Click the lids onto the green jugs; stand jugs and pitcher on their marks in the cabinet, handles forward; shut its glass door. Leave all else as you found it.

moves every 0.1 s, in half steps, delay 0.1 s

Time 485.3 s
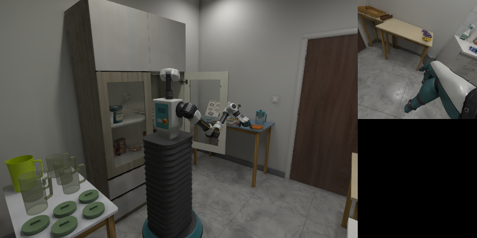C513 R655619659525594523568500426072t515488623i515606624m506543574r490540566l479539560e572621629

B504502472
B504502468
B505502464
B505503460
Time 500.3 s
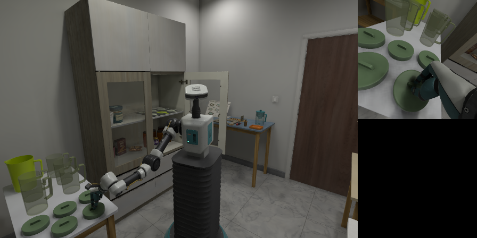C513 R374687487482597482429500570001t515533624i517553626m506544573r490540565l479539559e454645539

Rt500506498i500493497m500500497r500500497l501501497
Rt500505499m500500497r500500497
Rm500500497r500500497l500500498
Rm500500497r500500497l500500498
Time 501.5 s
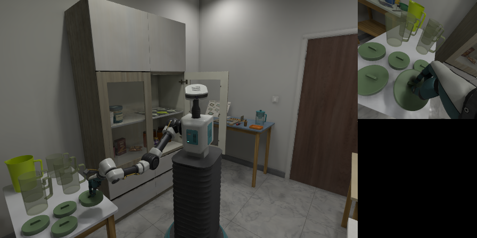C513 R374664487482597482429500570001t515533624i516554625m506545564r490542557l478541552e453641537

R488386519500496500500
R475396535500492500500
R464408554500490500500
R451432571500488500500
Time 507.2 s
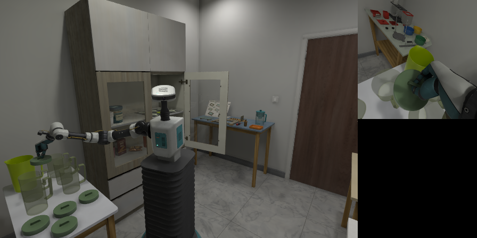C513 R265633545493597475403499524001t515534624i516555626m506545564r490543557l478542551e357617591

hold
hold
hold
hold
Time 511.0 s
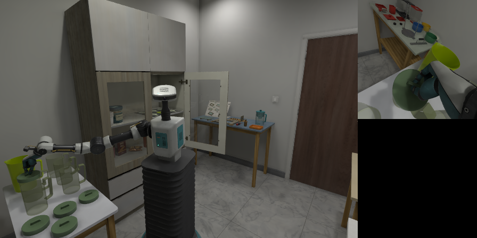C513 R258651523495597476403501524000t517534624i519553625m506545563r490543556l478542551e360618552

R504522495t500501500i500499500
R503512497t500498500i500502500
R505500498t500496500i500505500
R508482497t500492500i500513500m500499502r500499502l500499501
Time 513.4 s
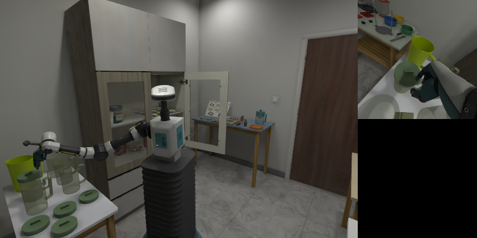C513 R277639520484597480423501563013t515527624i515567625m507544574r490541566l478539560e367628550

B487544496
B485551494
B483556493
B481560493
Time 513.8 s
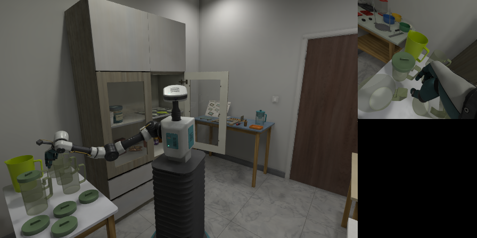C513 R297638519484597480423500564013t515527624i515567625m507544574r490541566l478539560e384628549

B481562493
B481563493
B481562494
B482559494
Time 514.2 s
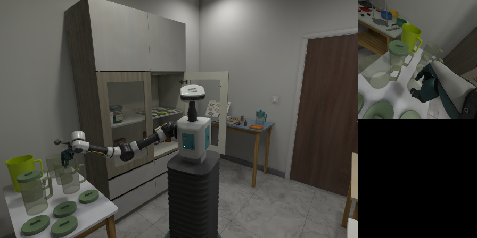C513 R323638520483597481425500566013t515527624i515567625m507544574r490541566l478539560e411628547

B484553494
B486545495
B488537496
B491529497
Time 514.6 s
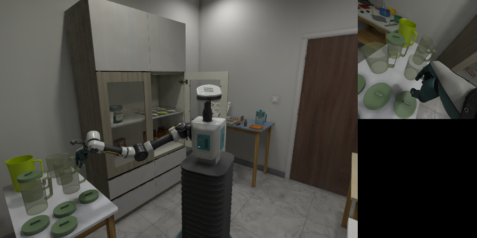C513 R345638519483597481426500567013t515527624i515567625m507544574r490541566l478539560e434628545

B495519498
B498509499
hold
hold
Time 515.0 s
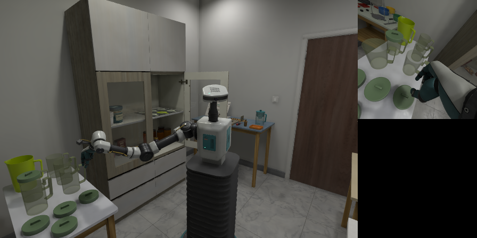C513 R352638518483597481426500567013t515527624i515567625m507544574r490541566l478539560e443628544

hold
hold
hold
hold
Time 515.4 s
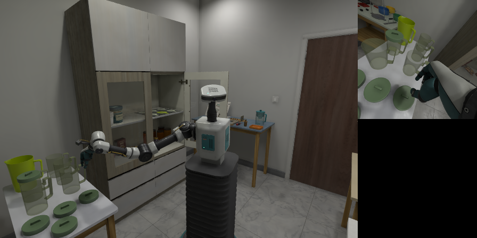C513 R351638519483597481426500567013t515527624i515567625m507544574r490541566l478539560e443628544

hold
hold
hold
hold
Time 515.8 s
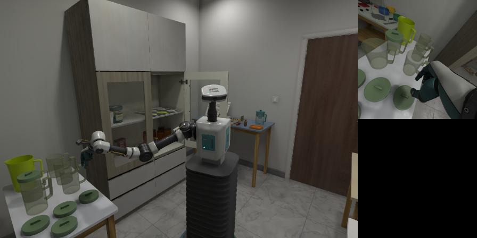C513 R351638518483597481426500567013t515527624i515567625m507544574r490541566l478539560e443628544

R506518502
R505544504500502500500
R502574505500504500500
R502592505500506500500
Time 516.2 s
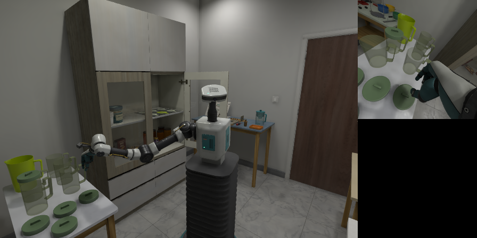C513 R351644519483597481427500568013t515527624i515567625m507544574r490541566l478539560e443630545

R505606504500506500500
R505608504
R505608504499504502500
R505602504
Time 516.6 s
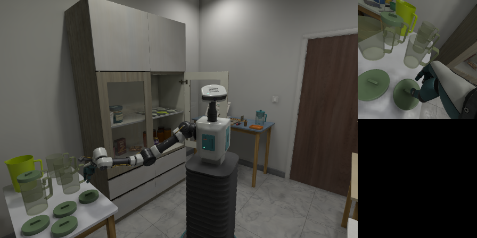C513 R351667520482597482429500570013t515527624i515567625m507544574r490541566l478539560e447639549

R505582504
R504562501
R504542501
R504530501
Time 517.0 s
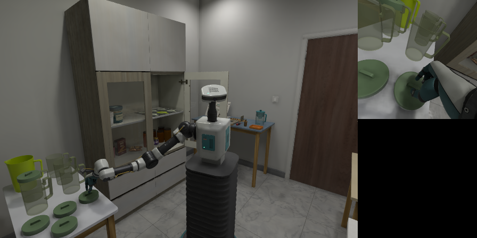C513 R351684520482597482430500571013t515527624i515567625m507544574r490541566l478539560e451644549

R504516501
hold
hold
Rt500504500i500496500
hold
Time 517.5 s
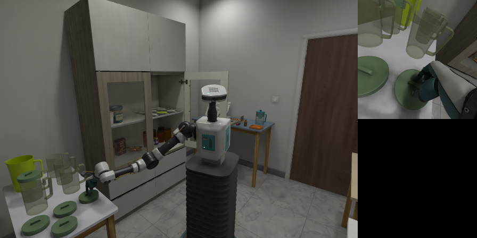C513 R351687520481597482430500571013t515527624i515567625m507544574r490541566l478539560e451644548

Rt500504500i500496500
Rt499504500i500496500
Rt499504500i500496500
Rt499504500i500495500
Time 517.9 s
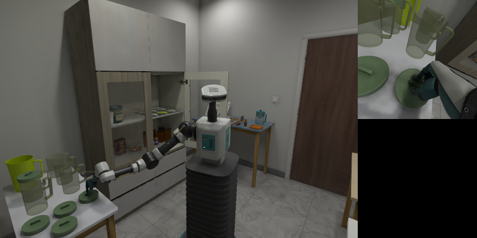C513 R352687520481597482430500571007t515531624i515562625m507544574r490541566l478539560e451644548

Rt500504500i500501500
Rt500504500i500501500
Rt500505500
Rt500505500i500501500
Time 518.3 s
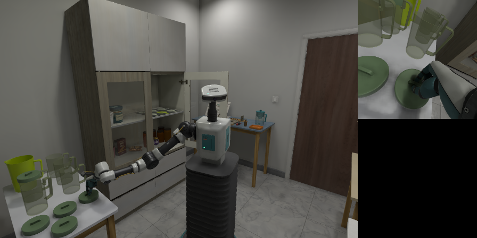C513 R351687520481597482430500571002t515536625i516561626m507544574r490541566l478539560e451644548

Rt500505500
Rt500503500i500498500
Rt500506498i501491498m500500499l501500499
Rt501512495i502484495m500500497r500500497l501500497
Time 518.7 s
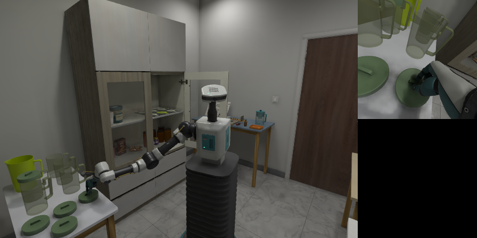C513 R352687520481597482430500571000t515540625i515563626m507544574r490541566l478539560e451644548

Rt502516493i503482493
Rm500500497r500500497
Rt501513495i502488496m500500497r500500497l501500498
Rt500508497i501493498m500500497l501500498
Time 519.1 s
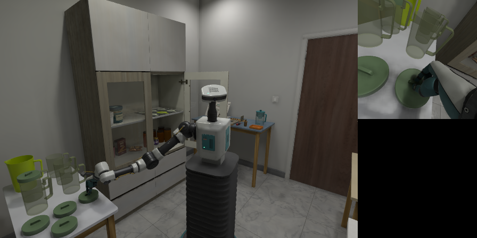C513 R351687520481597482430500571000t515540624i516559625m507544571r490541563l479539557e451644548

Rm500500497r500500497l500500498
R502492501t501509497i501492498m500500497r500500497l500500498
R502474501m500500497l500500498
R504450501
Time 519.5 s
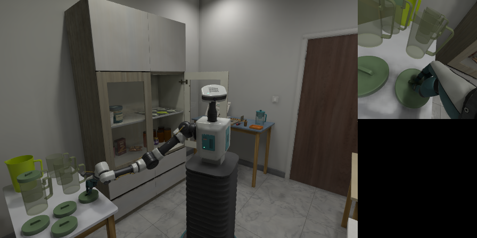C513 R351687520482597482430500571000t515540624i516560625m507544567r490540559l479540554e451644548

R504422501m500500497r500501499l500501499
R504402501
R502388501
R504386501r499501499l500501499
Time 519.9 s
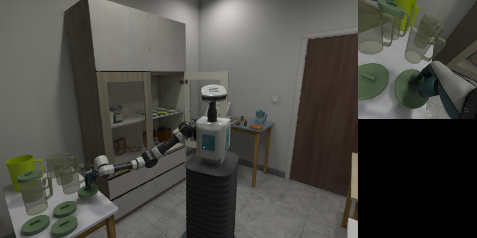C513 R351674520481597482430500571000t515540624i515560626m507544564r490541558l479540552e449642549

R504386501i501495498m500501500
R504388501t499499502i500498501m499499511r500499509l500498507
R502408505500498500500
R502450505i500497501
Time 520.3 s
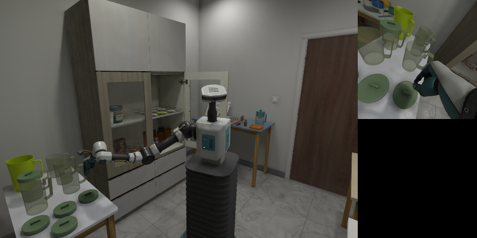C513 R352651520481597482430500571000t515544623i516556625m507544566r490541559l478540553e445634547

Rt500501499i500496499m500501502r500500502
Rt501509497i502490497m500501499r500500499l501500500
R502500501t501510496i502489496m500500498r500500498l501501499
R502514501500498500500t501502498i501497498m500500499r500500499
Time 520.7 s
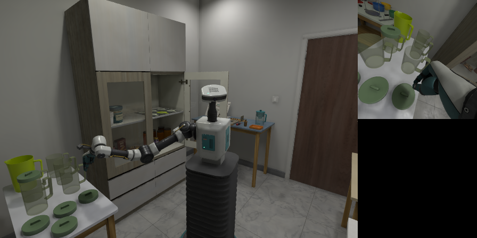C513 R351645521482597482429500571000t515543625i516554626m506544574r490540566l478539559e444632547

R502534501t500491500i499507500m500500501l500500501
R501552503500496500500t500484500i498513500r500500501
R499558502500496500500
R499546502500496500500t500492500i499507500
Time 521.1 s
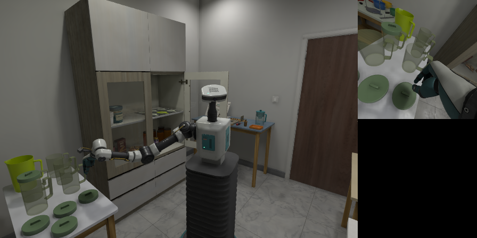C513 R351652520482597481428500569001t515536624i516559625m506544574r490540565l479539559e445635549

R503528499
R502512501
R504500501
hold
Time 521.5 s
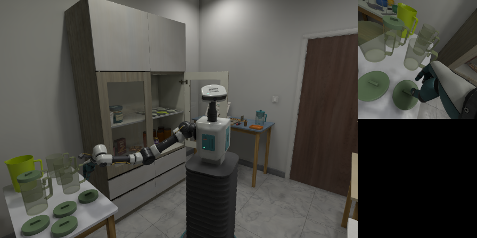C513 R351660520483597481427500568012t515528624i515566625m506544574r490540566l479539560e446637550

hold
R502512501
R502532501500498500500
R504556501
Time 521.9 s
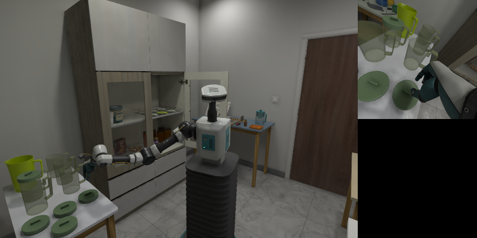C513 R350661520483597481427500568013t515527624i515566625m506544574r490540566l479539560e446638550

R504570501
R504576501
R504570500499498502500
R504556501
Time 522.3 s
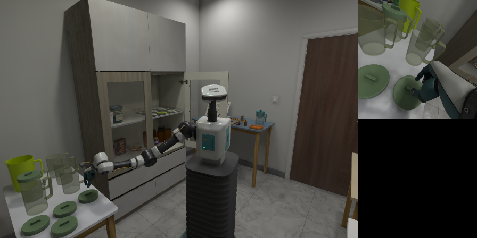C513 R350675520483597481426500568013t515527624i515566625m506544574r490540566l479539560e449642551

R504540501
R504528501
R504522500
R504512501
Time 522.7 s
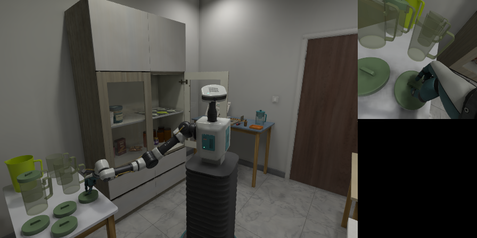C513 R351685520483597480426500567013t515527624i515566625m506544574r490540566l479539560e451644550

hold
hold
Rt500505500i500495500
hold
Rt500505500i501495500
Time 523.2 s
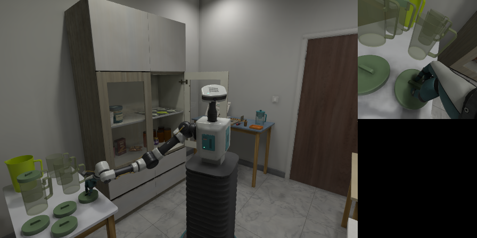C513 R351687520483597481426500567011t515528624i515565626m506544574r490540566l479539560e451645550

Rt500504500i501494500
Rt500504500i501495500
Rt500504500i500498500
Rt500504500i500501500
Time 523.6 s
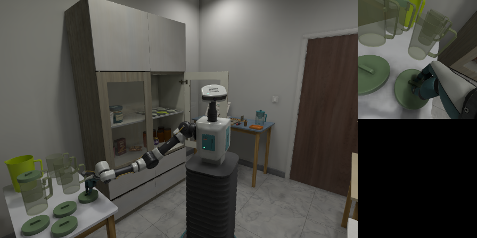C513 R351687520483597481426500567002t515534624i516558626m506544574r490540566l479539560e451645550

Rt500501500i500499500
Rt500505498i501491497m500500499l500500499
Rt501511496i503484494m500500497r500500497l500500497
Rt501516494i503481493l501500497
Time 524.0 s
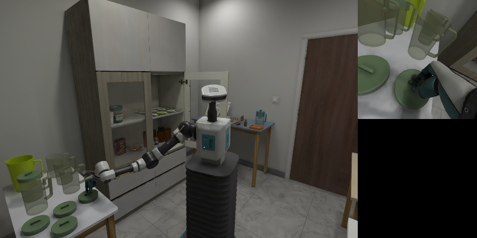C513 R351687520483597481426500567000t515536624i516558626m506544574r490540566l479539559e451645550

Ri502483493m500500497r500500497
Rm500500497r500500497l501501498
Rt502516494m500500497l501500498
Rm500500497r500500497l500500498
R504492501i503485494m500500497r500500497l500500498
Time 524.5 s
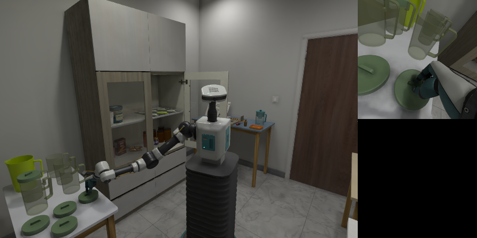C513 R351687520483597481426500567000t515536624i516555625m506544569r490540561l479540555e451645550

R504472501
R502448501m500500497r500501498l500501498
R502418501
R504398501m500500497r499501498
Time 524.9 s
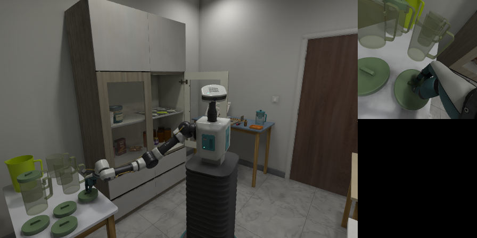C513 R351683520482597481426500567000t515536624i517555625m506544566r491540558l479540553e450644551

R504386501
R502382501t503516494m500501498r499501499l500501499
R502384501
R503384503
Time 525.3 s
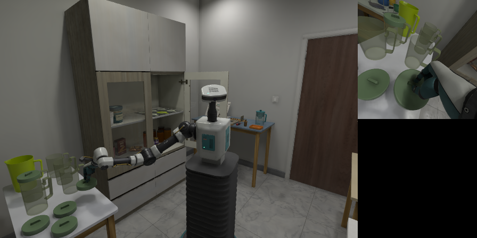C513 R351661520482596480426500567000t515536624i517555625m506545563r490541557l479541552e446638551

R503386508500492500500r500502499
R500396515500482500500
R499422525500470500500
R498456532500464500500
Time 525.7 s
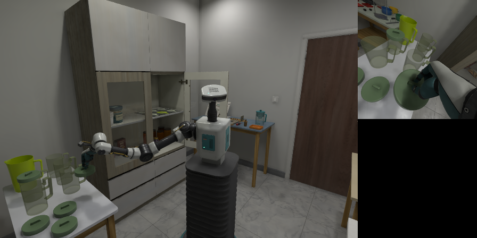C513 R350639522484597480422500562000t515536624i517555625m506545562r490543556l478541551e442630550

R496484531500462500500
R498492527500466500500
R501496520500474500500
R501494513500482500500
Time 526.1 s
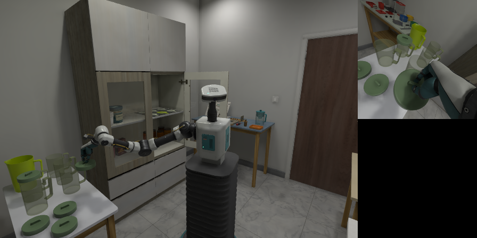C513 R349634528490597477409500541000t515536624i517555625m506545562r490543556l478541551e439627565

R502496507500490500500
R503496503
hold
hold
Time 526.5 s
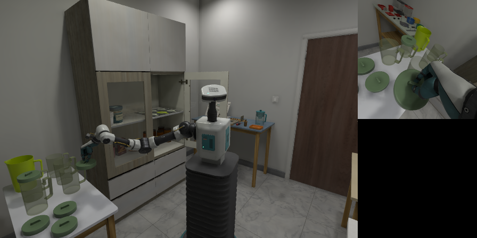C513 R349634529492597476406500533000t515536624i517555625m506545562r490543556l478541551e439626570

hold
B504494495
B510483487
B517470477
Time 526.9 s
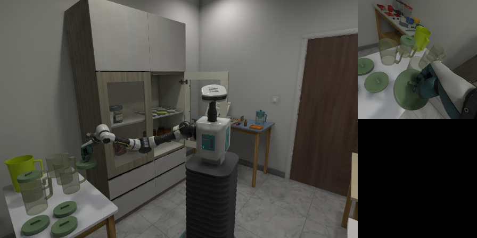C513 R348633531491597476406500534000t515536624i517555625m506545562r490543556l478541551e438626571

R491506501t504516494 B522460469
B527451463
B530446459
B531444457
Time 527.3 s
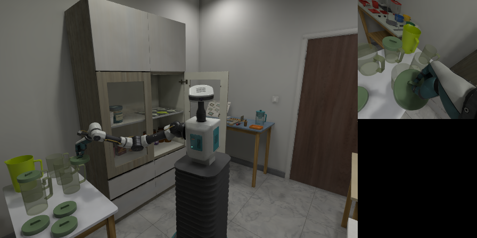C513 R326634551489597477410500543000t516536624i517555625m506545562r490543556l478541551e422626581

B529446458
B527451462
B524457467
B518468475
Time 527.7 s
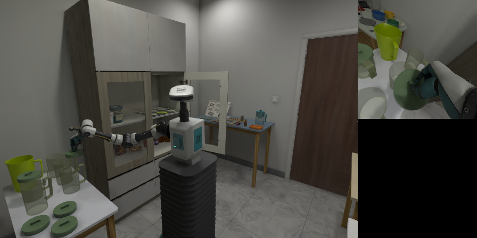C513 R302634579487597478415500553000t516536624i517555625m506545562r490543556l478541551e401625598

B511479484
B505491493
hold
hold
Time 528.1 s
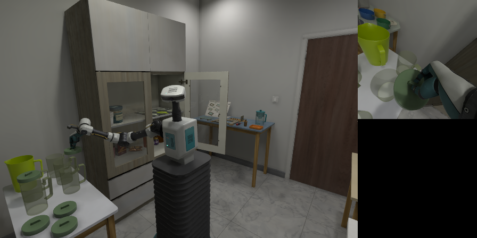C513 R295634589486597479417500556000t516536624i517555625m506545562r490543556l478541551e392625607

hold
hold
hold
hold
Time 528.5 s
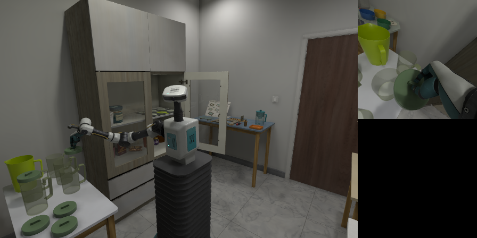C513 R296634589486597479417500556000t516536624i517555625m506545562r490543556l478541551e393626605

hold
hold
hold
hold
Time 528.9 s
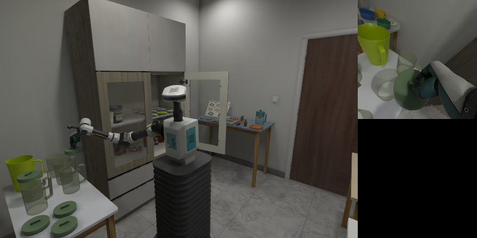C513 R295634589486597479417500556000t516536624i517555625m506545562r490543556l478541551e392626606

R491500484
R477504465
R464508443
R457508434502500501500
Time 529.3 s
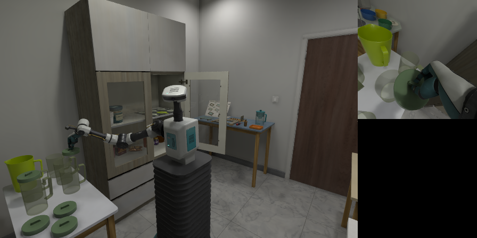C513 R292635585486597479417500556000t516536624i517555625m506545562r490543556l478541551e391626598

R456510431
R463512440
R479522461
R493530484
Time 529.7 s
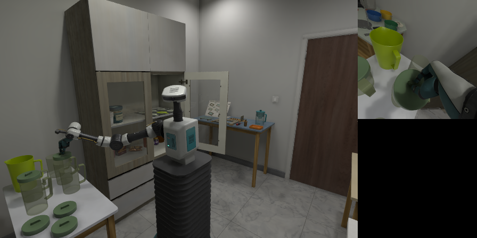C513 R283638571486597479417500556000t516536624i517555625m506545562r490543556l478541551e387620577

R501532498
R504528501
R504524500
R504522500502500501500
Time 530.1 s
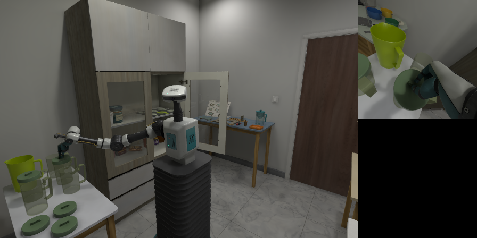C513 R282646570486597479417500556000t516536624i517555625m506545562r490543556l478541551e387622575

R504520500
R506518500
R506510502
R504500501
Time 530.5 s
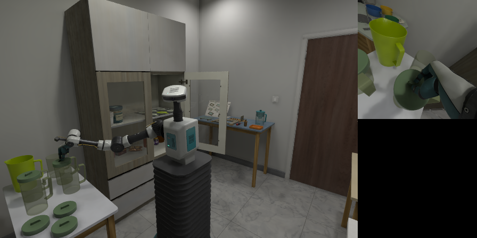C513 R282650570486597480417499556000t516536624i517555625m506545562r490543556l478541551e388624575

hold
hold
R504478500
R504456500
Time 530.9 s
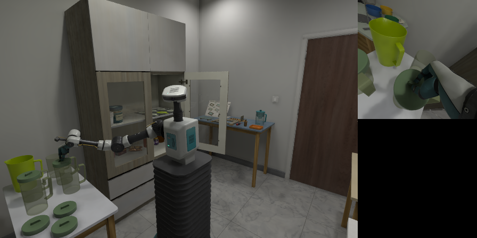C513 R282650570486597480417499556000t516536624i517555625m506545562r490543556l478541551e388624575

R506428502
R512418509
R527430534
R544458563498500499500
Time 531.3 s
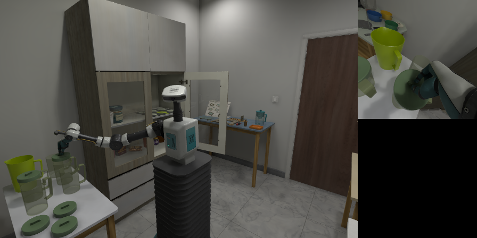C513 R283637571486597480417499556000t516536624i517555625m506545562r490543556l478541551e387620575

R552482576
R551492572497500501500
R542496553
R529496535
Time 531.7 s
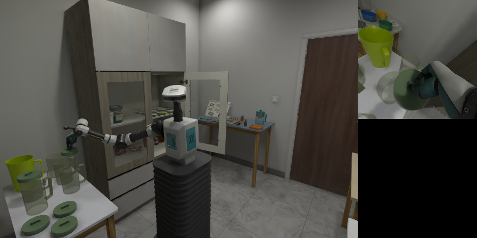C513 R292634586485597479417499556000t516536624i517555625m506545562r490543556l478541551e390626595

R516496515
hold
R504496500
hold
